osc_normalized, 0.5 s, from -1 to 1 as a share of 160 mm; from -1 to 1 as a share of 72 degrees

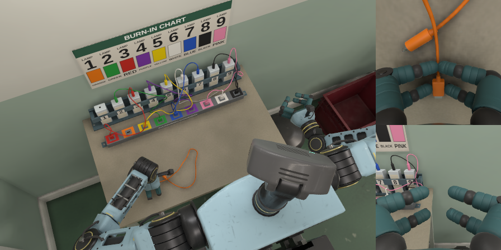R 418 -363 978, 100 0 -8, 0 -100 0, 22, tips 19 -19 109, 19 20 109, -19 19 109, -19 -19 109. L 337 239 793, 0 -1 -100, -99 13 -1, 0, tips 19 6 109, 19 -7 109, -19 -16 109, -19 16 109. Base. Camera -37 220 2125, 39 -14 -91, -37 -93 -1

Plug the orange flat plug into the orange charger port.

[0.002, 0.000, -0.001, 0.000, 0.000, 0.000, 0.60, 0.000, 0.000, 0.000, 0.000, 0.000, 0.000, 0.000, 0.000, 0.000, 0.000, 0.000, 0.000, 0.001, 0.004, 0.036, 0.000, 0.000, 0.000, 1.00, 0.000, -0.015, -0.035, 0.000, 0.034, -0.050, 0.000, 0.069, -0.042, 0.000, -0.071, -0.043, 0.000, 0.000, 0.000]
